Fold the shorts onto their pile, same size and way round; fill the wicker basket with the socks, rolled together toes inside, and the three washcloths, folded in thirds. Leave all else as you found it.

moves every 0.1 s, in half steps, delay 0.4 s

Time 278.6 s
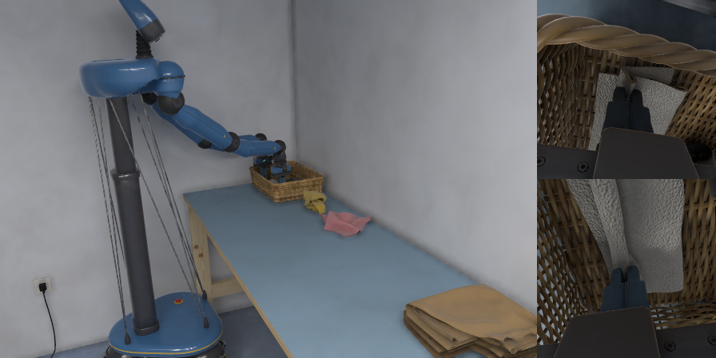C516 R508695845505600502591495541005e448616792 L483695901505600502591495541005e408626868

R491500495496498507500 L487504495499498506500
R489500496496498507500 L487502495499498506500
R489500496497498505500 L487502495497500505500
R493500496498500503500 L491500499498500503500
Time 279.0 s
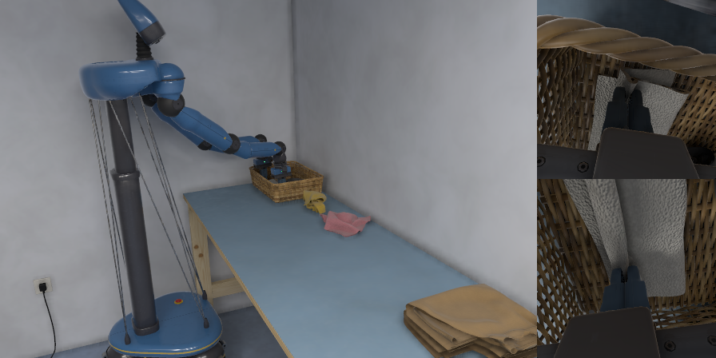C516 R508695846505600502591495541005e448617792 L483695901505600502591495541005e408627868

R497500498 L496500500
hold
hold
R495500497 L498500499
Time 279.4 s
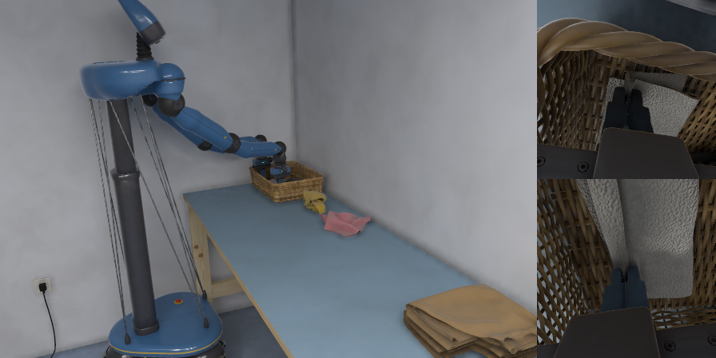C516 R506695845501600500591499542005e448616793 L480696900500600500591499542005e407628867

R487502495499500502508 L494498499500500500497
R483502493 L492498498
R487500495500500500510 L494500499500500500504
R491502495500500500505 L496500500
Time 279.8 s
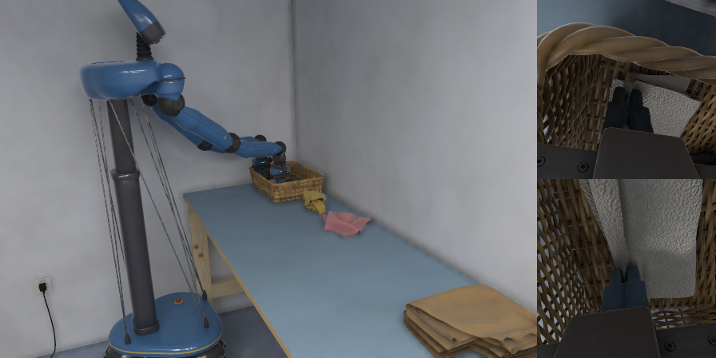C516 R506695844500600500591500542005e448616793 L480696900500600500591500542005e407628867

hold
R500500500
L500500500
R500498500500500500497
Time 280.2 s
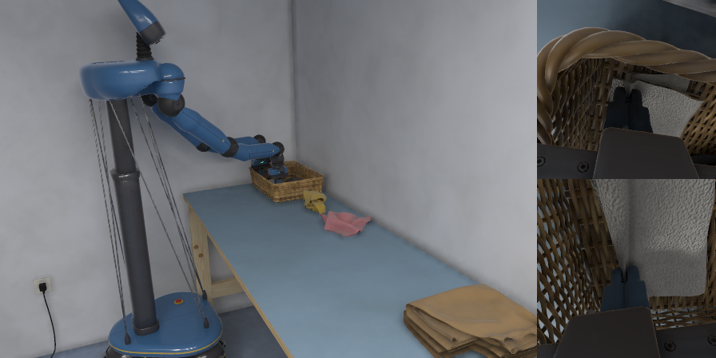C516 R503696843500600500591500542005e445620791 L479696899500600500591500542004e406629867

hold
hold
R500500500500500500509 L500498500500500500508
hold
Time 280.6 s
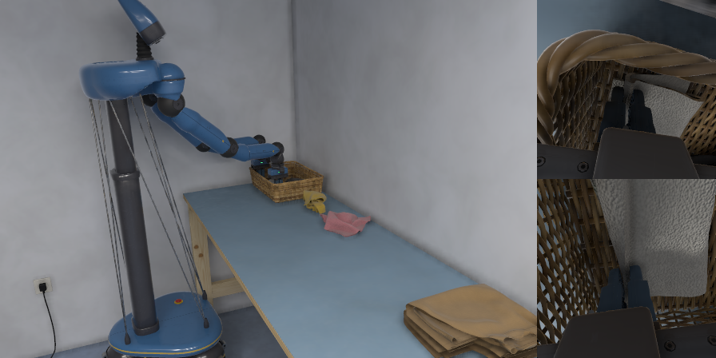C516 R503696843500600500591500542007e445621790 L478696900500600500591500542009e406629867

R500498500
hold
hold
hold
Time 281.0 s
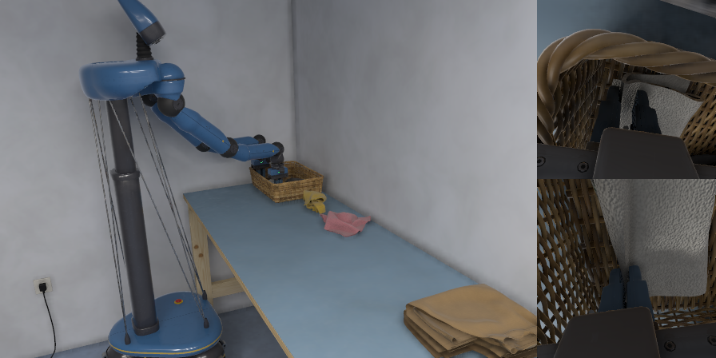C516 R503696843500600500591500542009e445621790 L479696900500600500591500542017e406629867

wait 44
R500500500500500500504 L500500500500500500503
hold
R500498500 L500498500
R498494499 L498494499
R497490498 L498490499
R493486496 L497486498
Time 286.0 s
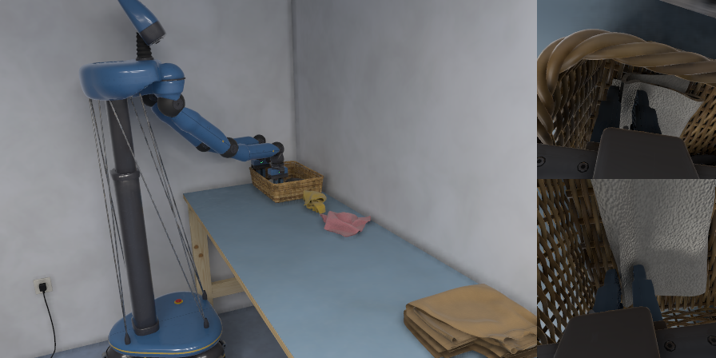C516 R503696843500600500591500542016e445621790 L479696900500600500591500542017e406629867

R492482498 L497480498
R494478499 L497476498
R495474497500500500504 L498472499500500500505
R497464498502500497500 L499464497500500496500
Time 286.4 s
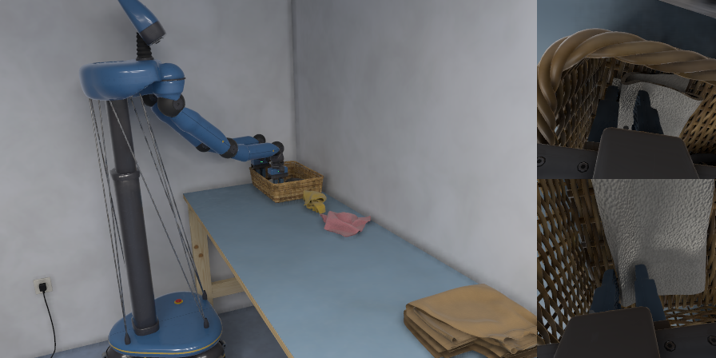C516 R502695843500600500591500542020e445621790 L478695899500600500591500542020e406629867

R499450497504500493514 L504452498502500492514
R500438496504500489500 L506440494506500490500
R503430495506500485520 L509432493508500486520
R503438495505500487500 L508438495505500487500
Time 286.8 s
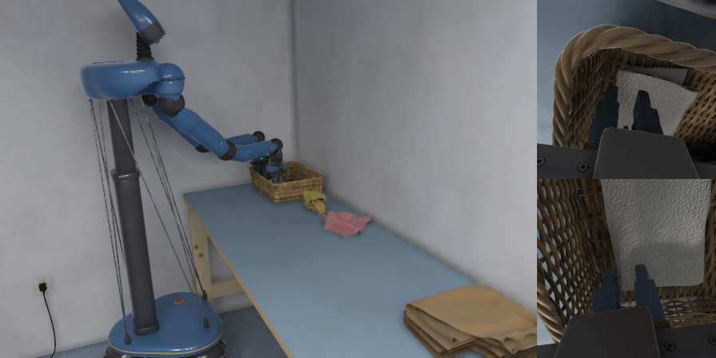C516 R501690843500600500591500542020e443624789 L478690899500600500591500542020e405630866

R502452497506500490500 L506452497504500489500
R503474499 L504474498
R502492501
hold
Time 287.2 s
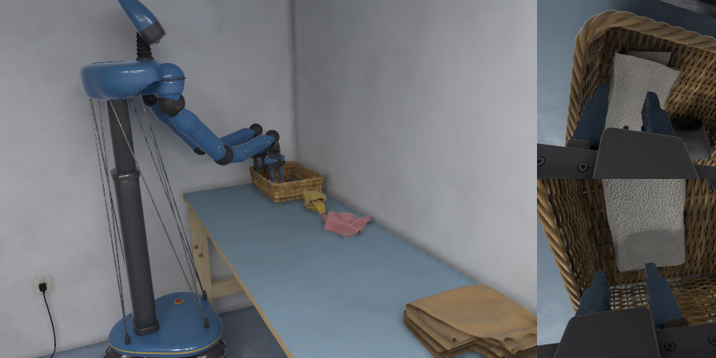C516 R501677842508600504590491542040e439629785 L479677898508600504590491542040e402633864

R500500500
R499498497499500497503 L498498499501500498503
R497490482502500492500 L491490492502502497500
R495482465506500485509 L483482485503506495505
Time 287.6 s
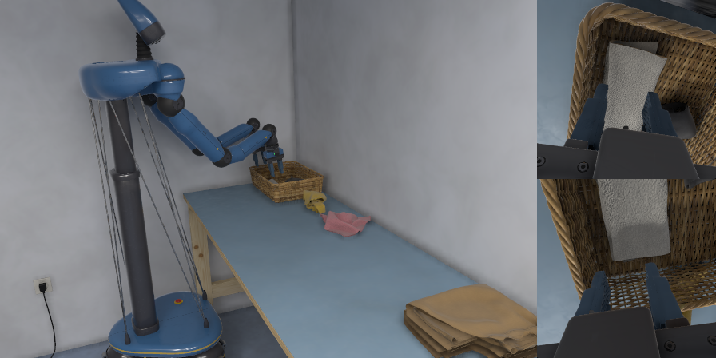C516 R502671842513599507590485541040e438630784 L480671898514599506590485541040e401634864

R493476449509502480500 L476476479502508492500
R491472441512502477505 L473472475503508490503
R494470436511502474500 L469472474504508489500
R497472435512502472506 L467472473504510489500
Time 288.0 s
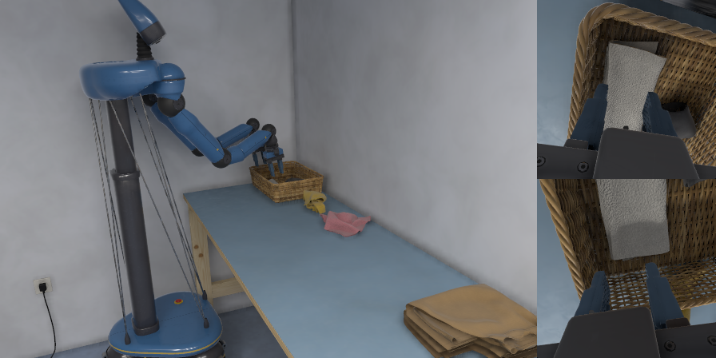C516 R502670840516599507589483541043e436632783 L479670897515599507590484541040e400634863

R501478440512502472500 L469478474503510490500
R508484444511502474505 L471484474504510493505
R514494448510502476500 L473488475503510495500
R518504450510502476505 L475492476501510494500
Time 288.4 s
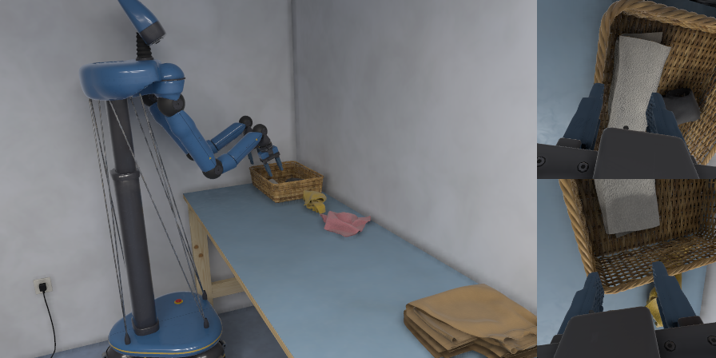C516 R500664828532593515585464538054e426642771 L474664892522597508591476535048e393640860

R517512452510502476500 L475494476501510494500
R517516452510502476505 L473494475501512494505
R518520450509502477500 L473494475500512496500
R519526453509502477503 L473494475500510496500
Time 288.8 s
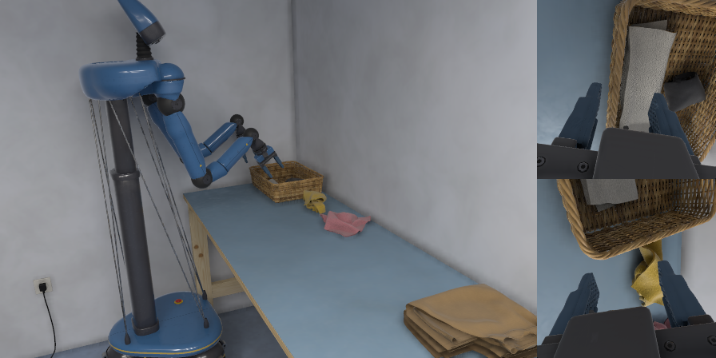C516 R502661815551584522577445533065e415648760 L467660887529595509591470527053e385644856

R518530457509502477500 L476496474500510496500
R517532459509502477500 L478498475500512496500
R516530465508502479500 L478498478500510496500
R512530472508502482500 L478498478500508496503
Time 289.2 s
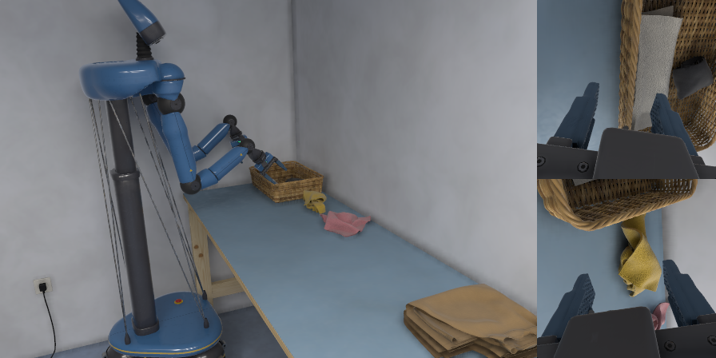C516 R506664805565571526566430528075e404651750 L461659881534594507592465519058e378647853

R515530479507500483500 L478500478499508497500
R520532486505500484500 L478500478499508497500
R526536492505500484500 L481500477500508496500
R531540495506500485500 L481500477502508497500
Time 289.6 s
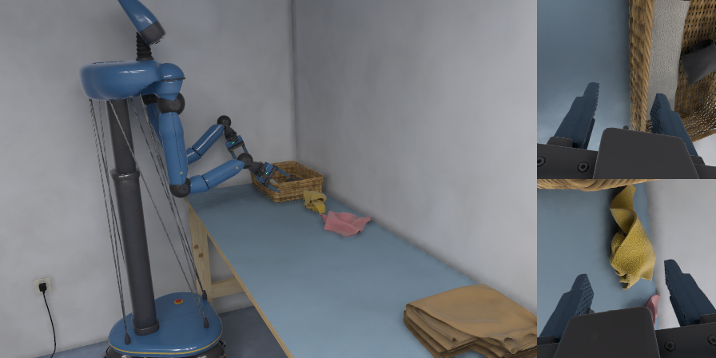C516 R509671796576558530554419522078e395652744 L456658876538592505592461511058e372649850

R533538496505500487500 L482500480501508498500
R532534498504500489500 L483500481499506497500
R526528499503500490500 L486500485499506497500
R519520500502500492500 L488500488499504497500
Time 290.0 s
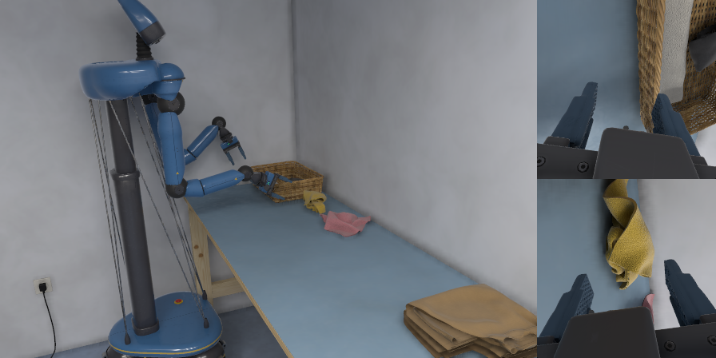C516 R514678792582547532543412518078e392652743 L451658871541591502591459506061e366651847

R509512501 L494500494
hold
hold
hold
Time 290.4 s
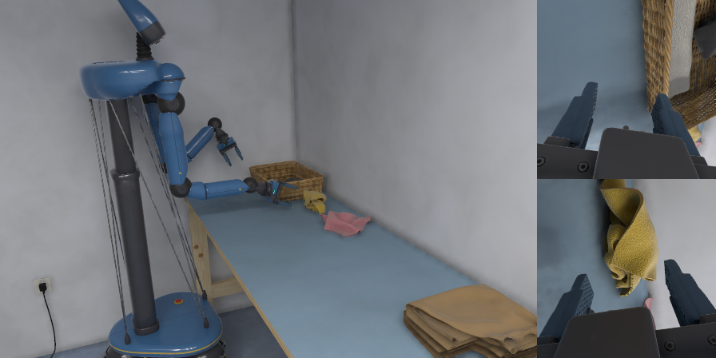C516 R520686792586538534535407515078e396652744 L448658867543590501590457501061e361651845

R516506505 L500498500
R534512509502502501500
R544512512
R543512514
R537506512
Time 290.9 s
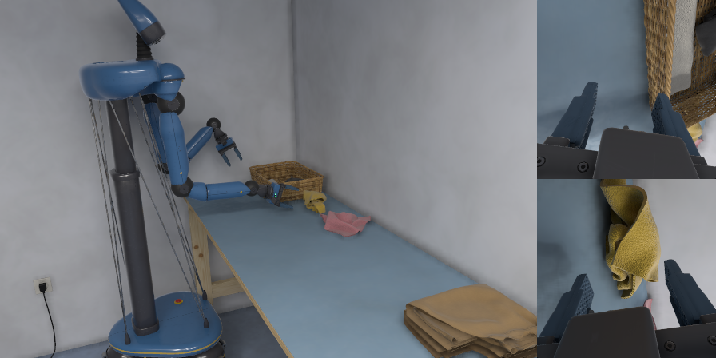C516 R522687792587536534533407514078e397652745 L447658866544590500590456500061e359652845

R529500510
R524498510 L498500499
R521500508
R518498506
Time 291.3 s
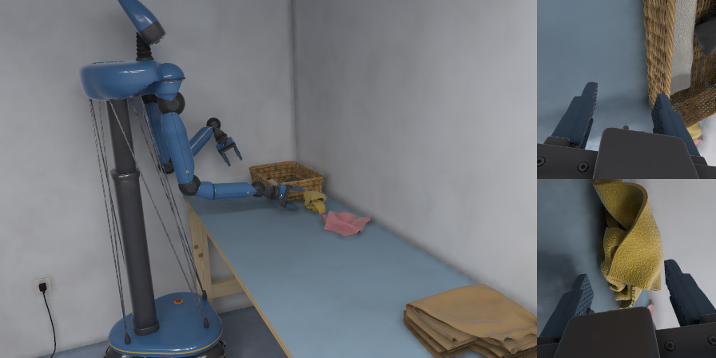C516 R530690794587536534534407513078e406651748 L447658866544590500590456501061e360652845

R513500505
R508500502
hold
hold
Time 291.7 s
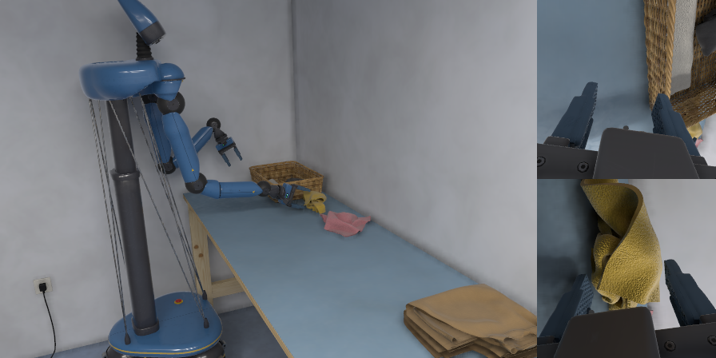C516 R536690797587536534534407513078e412650750 L447658866544590500590456501061e359652845

hold
hold
R502498501500500500495
R502498501500500500486
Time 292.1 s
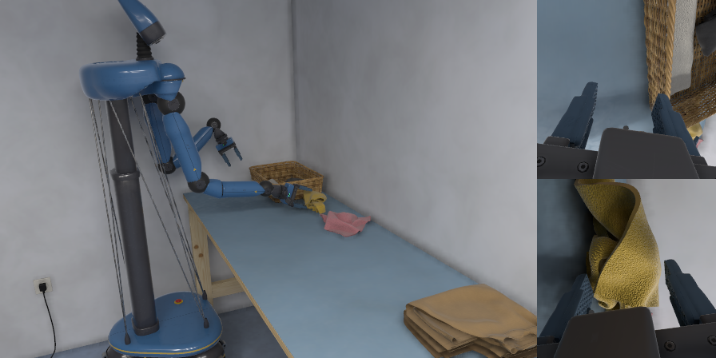C516 R538690797587536534534407513078e414650751 L447658866544590500590456501061e359652845

R501498503
R501498503501500498477
R503496502
hold
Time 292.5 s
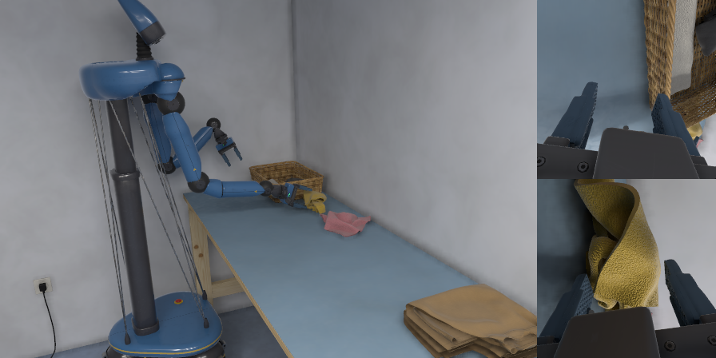C516 R538690797587536534534407513078e414650751 L447658866544590500590456501061e359652845

hold
R500500500500500500492
hold
R498500499500500500491
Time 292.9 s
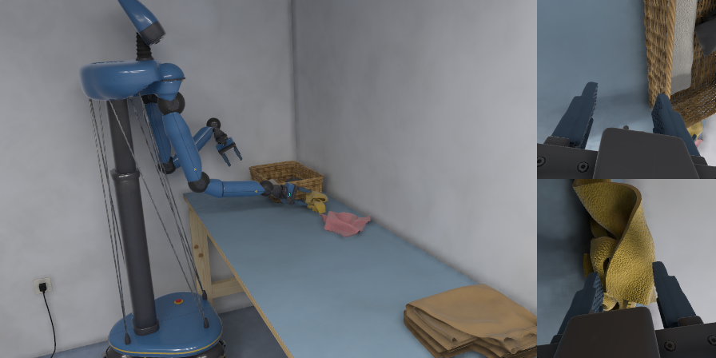C516 R539690798587536534533407513055e415650751 L447658866544590500590456501061e359652845

R497500498
R497500498500500500490
R496500500
R496500500500500500489
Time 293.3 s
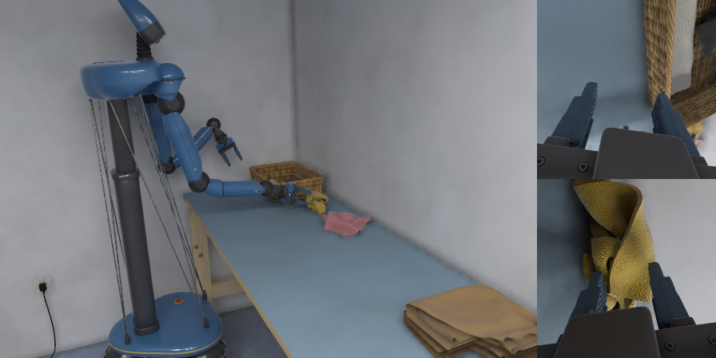C516 R539690798587536534533407513040e415650751 L447658866544590500590456501061e359652845

R495500497
R495502497500500500491
R495502497
R494502499500500500495
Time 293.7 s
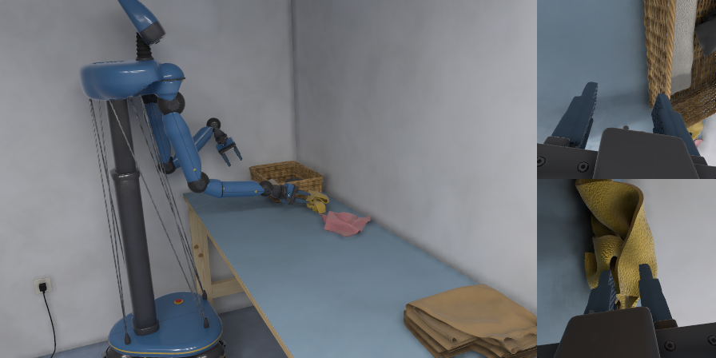C516 R538690797587536534533407513021e414650751 L447658866544590500590456501061e359652845

hold
R498500499
hold
hold
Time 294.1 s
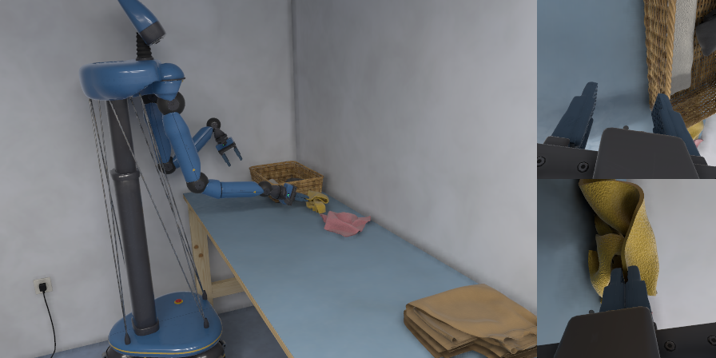C516 R537690797587536534533407513003e413650750 L447658866544590500590456501061e359652845

R500500500
hold
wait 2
R498488499499500502500
R495474497498500503500
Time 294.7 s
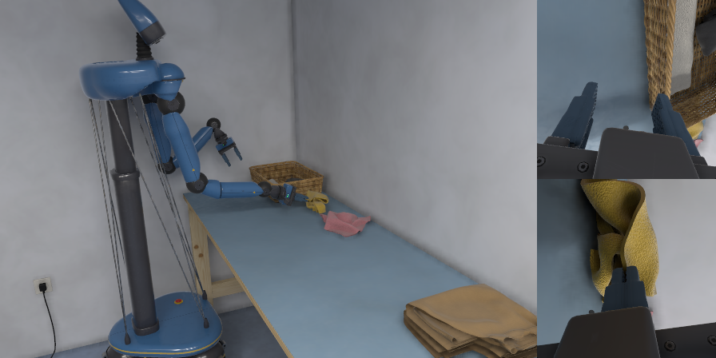C516 R536691797587536534533407513003e412650750 L447658866544590500590456501061e359652845

R493466496499500506500
R493462496498500508500
R493458496496500507500
R493454496496500507500
R493454496498500508500
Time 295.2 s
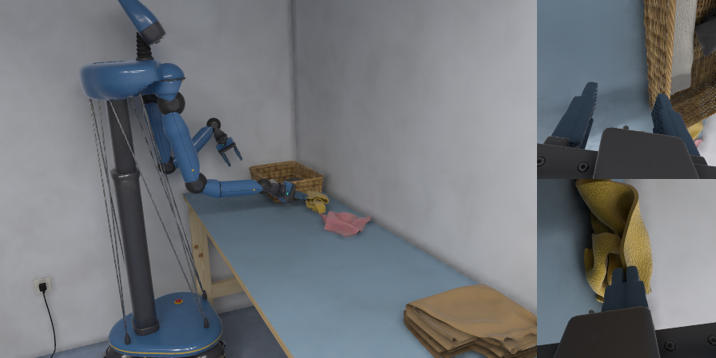C516 R536687796586538533535407514003e412650750 L447658866544590500590456501061e359652845

R491454495499500506500
R489454496497500505500
R489452496497500505500
R486450496500500504500
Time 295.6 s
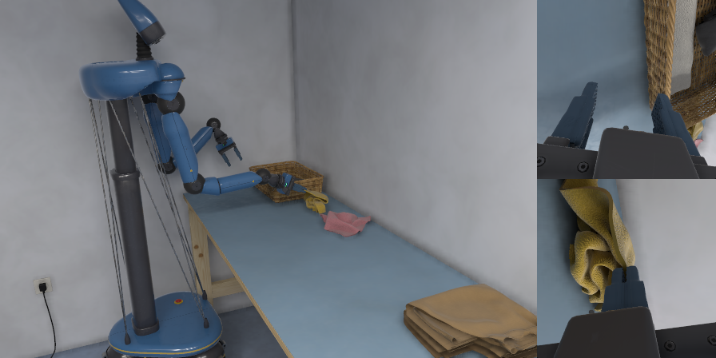C516 R534678795584543532540410516003e410651749 L447658866544590500590456501061e359652845

R482450494500500504500
R479448492497500505500
R478448494497500505500
R478448494500500504500
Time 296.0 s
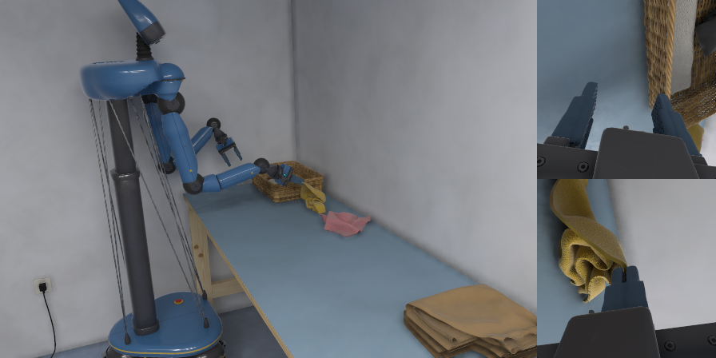C516 R532667794582547532544412517003e409651749 L447658866544590500590456501061e359652845

R476448493500500504500
R475450492498500503500
R474450494498500503500
R474452494498500503500
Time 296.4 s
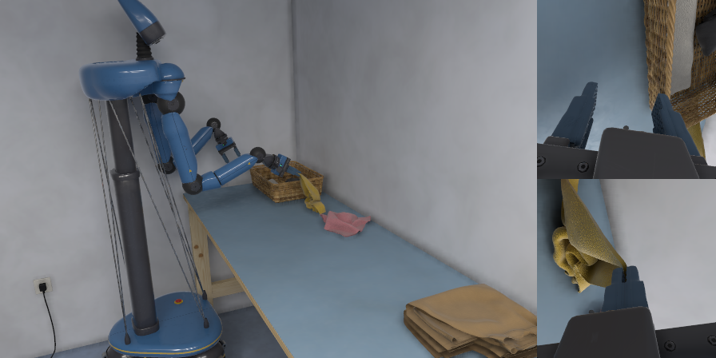C516 R527656793580551531547414518003e408651749 L447658866544590500590456501061e359652845

R475456492498500503500
R475458492
R472458493500498504500
R469458493
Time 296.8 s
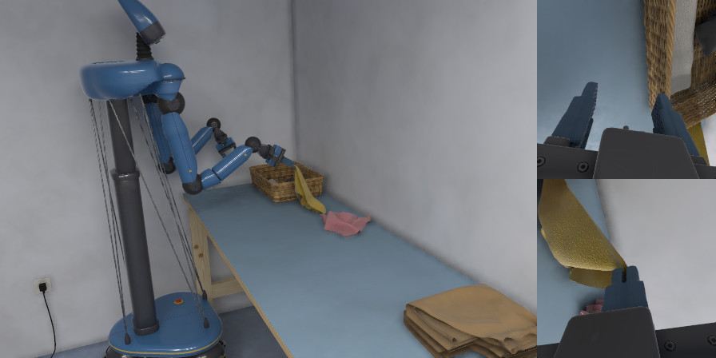C516 R521645791579553531549415519003e408651749 L447658866544590500590456501061e359652845

R466456494498498503500
R464458495
R463458492
R463462492499498502500
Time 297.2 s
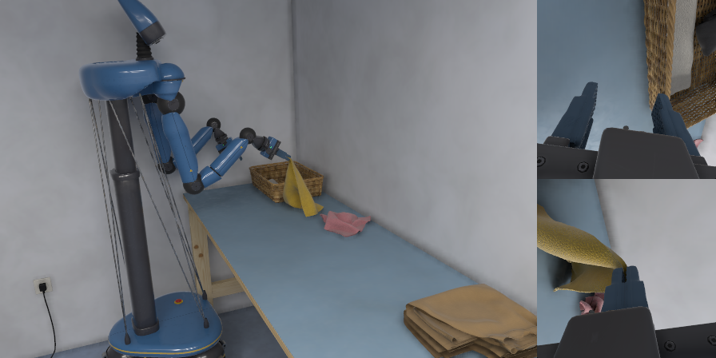C516 R515636790578555531551417520003e409651749 L447658866544590500590456501061e359652845

R466464494498498503500
R470468496
R473472495501498503500
R477476496
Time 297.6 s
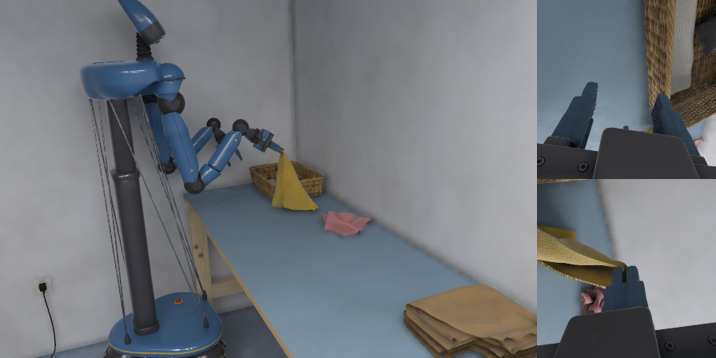C516 R507627788577556531552417521003e410651750 L447658866544590500590456501061e359652845

R483482497499498502500
R491490499
hold
hold
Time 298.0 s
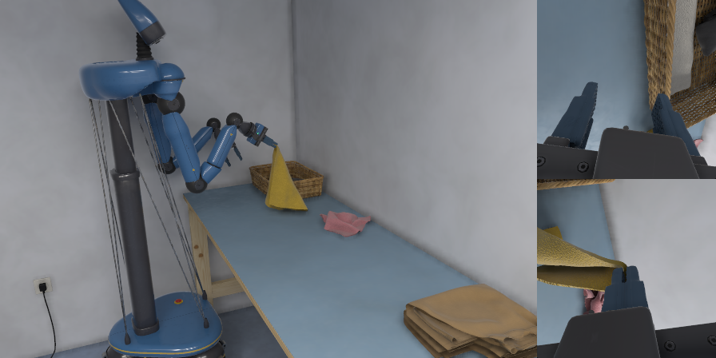C516 R501620787575558532553418522003e412650751 L447658866544590500590456501061e359652845

hold
R500498500 L500496500
R498488499e500490500 L500488500e502490501
R498474499e500474500 L500474500e500474500
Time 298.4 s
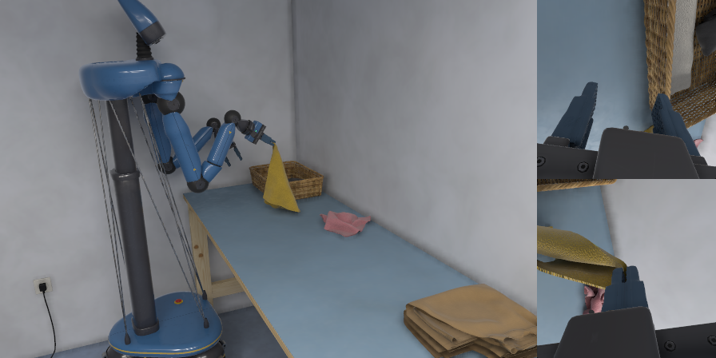C516 R499618787575558532554419523003e413650751 L447658866544590500590456501061e359652845

R500460500e502462501 L500460500e500462500
R500450500e509456505 L498450499e503458502
R498448499e511456504 L498448499e506458501
R500454500e505458503 L500454500e503460502
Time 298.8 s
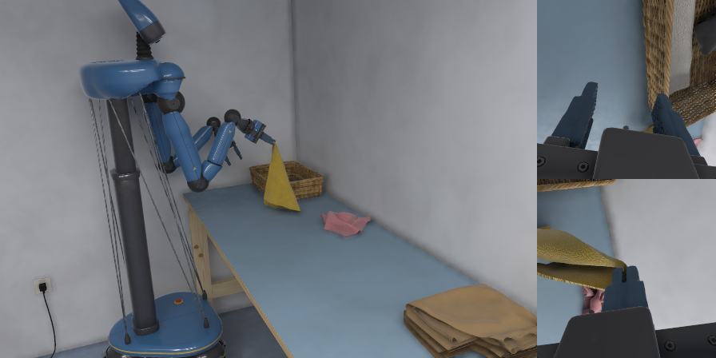C516 R499616787575558532554419523003e414649751 L447656866544590500590456501061e360651845

R500460500e500460500 L500460500e500460500
R500462500e498460499 L500462500e500460500
R498462499e497460498 L500464500e498460499
R498458499e500460500 L500460500e500460500
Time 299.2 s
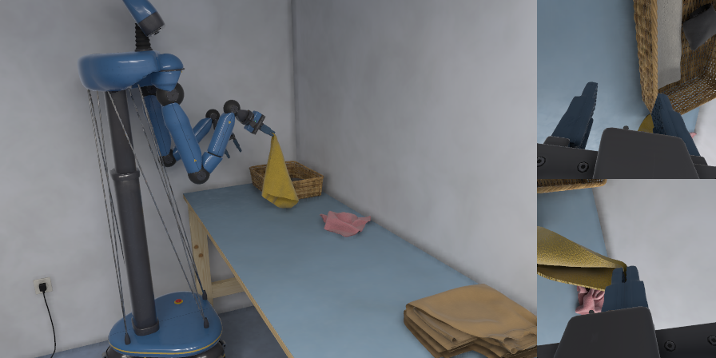C516 R499606787575558532554419523003e415640752 L447646866544590500590456501061e361642845

R500458500e500460500 L500460500e500460500
R500460500e500460500 L500460500e500460500
R500466500e494462499 L500466500e497460498
R500476500e487468495 L500476500e492464498
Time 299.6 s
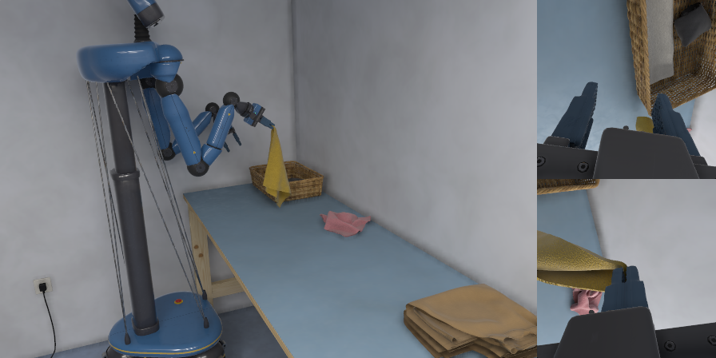C516 R499597787575558532554419523003e415631752 L447637866544590500590456501061e361633845

hold
hold
hold
hold
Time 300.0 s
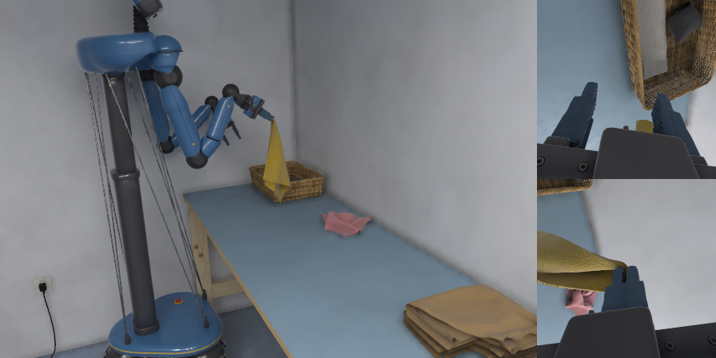C516 R499589787575558532554419523003e415622752 L447629866544590500590456501061e360624845

hold
hold
hold
hold
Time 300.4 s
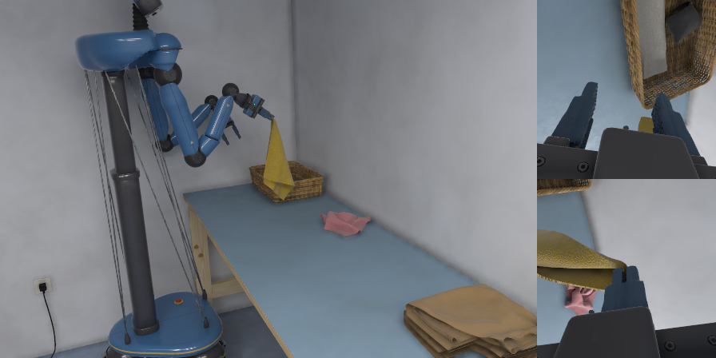C516 R499589787575558532554419523003e413620751 L447629866544590500590456501061e359622845

hold
hold
hold
L499502497498500499497
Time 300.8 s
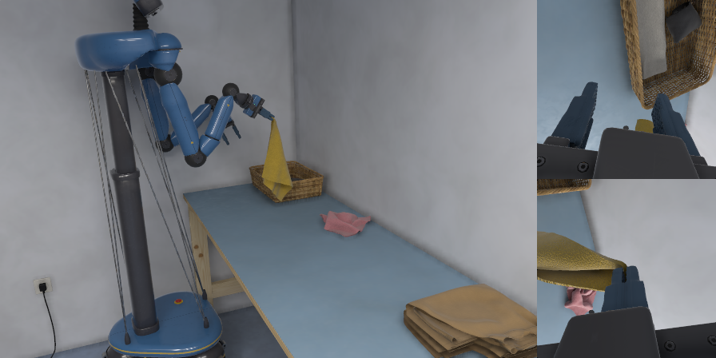C516 R499589787575558532554419523003e413620751 L447629866544590500590456501061e360622845

L499510478494500494500
L498522460489500487500
L497526450486498485500
L497526450484498484496
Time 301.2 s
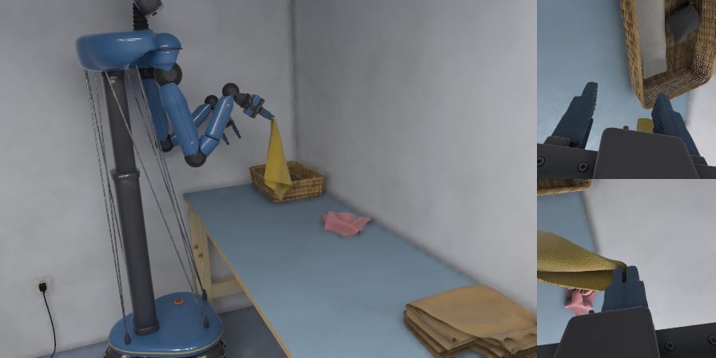C516 R499589787575558532554419523003e413620751 L447629866544590500590456501061e360622845

L499526451481498484500
L500526453479496488500
L501524454479496488500
L503524455479498488497
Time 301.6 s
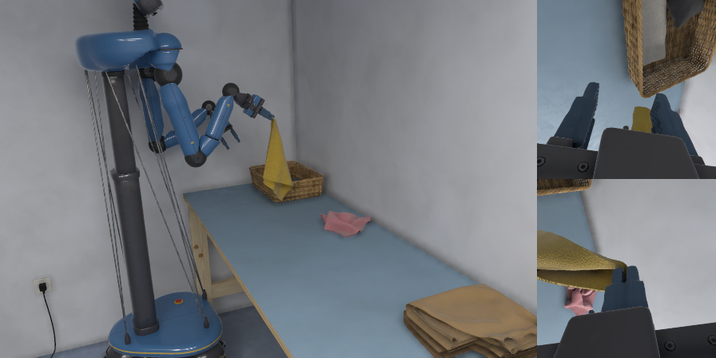C516 R499589787575558532554419523003e414620751 L447634857551585493586449505054e351623842

L503522455478498490500
L504520454477496491500
L503520455477496491500
L505520456477498491497
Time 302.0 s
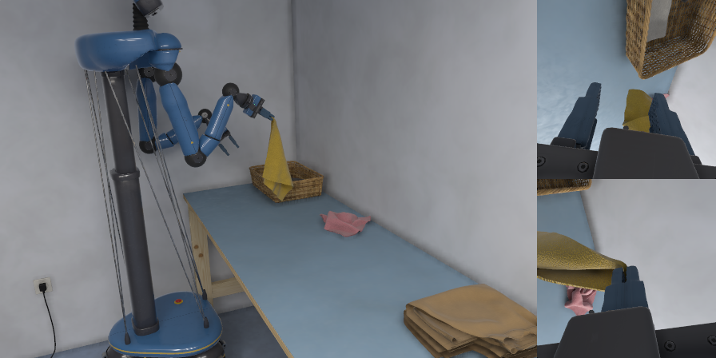C516 R499589787575558532554419523003e414620751 L447639847560578482580442516051e340622840

L507518457476498493500
L507516460476498493500
L509516461476498493500
L509514461478498494500
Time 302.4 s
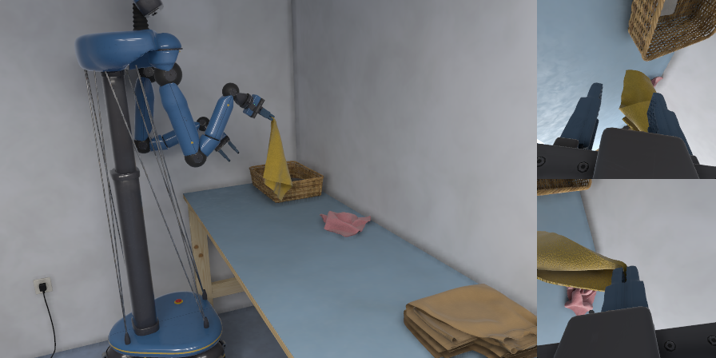C516 R499589787575558532554419523003e414620751 L448644837565570471576441528048e334621839

L511510462478498494500
L512510463477498496497
L512510463477498496500
L514508464479498497500
